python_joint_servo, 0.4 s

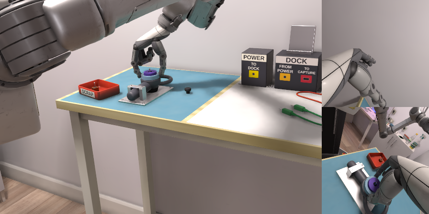R joints 101 30 -107 76 -24 62 84, 541 81 864, -1 -1 -100, -69 72 0, 33, tips 13 15 134, 17 80 135, 7 49 68, -11 47 60. L joints -11 43 73 126 -100 69 -90, 386 531 1107, 84 -54 4, -54 -83 17, 104, tips 9 10 133, 25 -112 135, 6 -113 135, -11 -113 131. Torso joints 570. Base. Camera -121 -846 1185, 56 75 -36, 78 -62 -7
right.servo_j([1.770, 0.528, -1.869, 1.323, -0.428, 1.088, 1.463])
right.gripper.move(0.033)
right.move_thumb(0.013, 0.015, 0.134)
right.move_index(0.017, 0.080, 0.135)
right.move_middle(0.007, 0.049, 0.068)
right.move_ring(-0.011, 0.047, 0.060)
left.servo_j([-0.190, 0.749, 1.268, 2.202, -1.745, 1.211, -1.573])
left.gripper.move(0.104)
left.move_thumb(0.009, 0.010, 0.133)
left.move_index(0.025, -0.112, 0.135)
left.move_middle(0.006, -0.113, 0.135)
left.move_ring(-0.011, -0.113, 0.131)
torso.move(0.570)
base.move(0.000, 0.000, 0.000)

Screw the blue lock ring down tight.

right.servo_j([1.769, 0.526, -1.865, 1.315, -0.431, 1.104, 1.441])
right.gripper.move(0.035)
right.move_thumb(0.013, 0.014, 0.134)
right.move_index(0.017, 0.082, 0.135)
right.move_middle(0.007, 0.048, 0.067)
